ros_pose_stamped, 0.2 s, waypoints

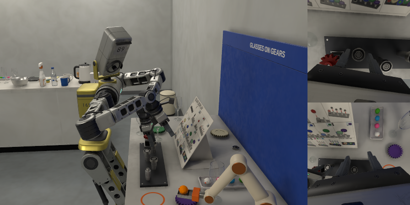R 368 -337 236, 48 13 -87, 27 -96 0, 52. L 289 -124 77, 25 -3 -97, -15 -99 0, 52. Base. Camera 281 -1529 769, 1 95 -31, 100 -2 -2
right_pose: {position: {x: 0.3676, y: -0.3369, z: 0.2360}, orientation: {x: -0.957, y: -0.130, z: -0.258, w: 0.033}}
right_gripper: {position: 0.0520}
left_pose: {position: {x: 0.2895, y: -0.1236, z: 0.0772}, orientation: {x: 0.989, y: -0.076, z: 0.128, w: 0.007}}
left_gripper: {position: 0.0518}
base: {forward: 0.0000, left: 0.0000, turn_left: 0.000}

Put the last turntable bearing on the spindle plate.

right_pose: {position: {x: 0.3676, y: -0.3369, z: 0.2361}, orientation: {x: -0.957, y: -0.130, z: -0.258, w: 0.033}}
left_pose: {position: {x: 0.2912, y: -0.1187, z: 0.0962}, orientation: {x: 0.989, y: -0.080, z: 0.126, w: 0.012}}
